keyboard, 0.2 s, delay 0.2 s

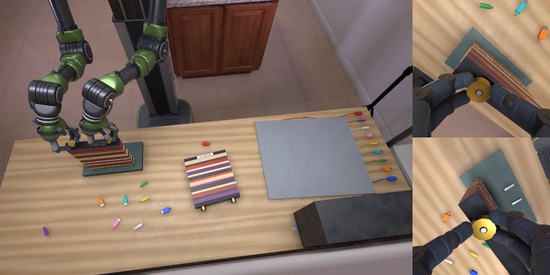R -528 793 400, 1 100 1, 35 -1 94, 17, tips 0 -17 143, 12 17 146, -12 18 146. L -388 793 415, 1 100 0, -74 1 -67, 18, tips 0 18 143, 12 -17 145, -12 -18 145. Base. Camera 1923, 0 88 47, 100 0 0

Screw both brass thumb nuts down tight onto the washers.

R> e22 x15 index 0 1 -1 middle 0 0 -1 L> e23 x15 thumb 0 -5 -2 index 0 3 -1 middle 0 3 -1
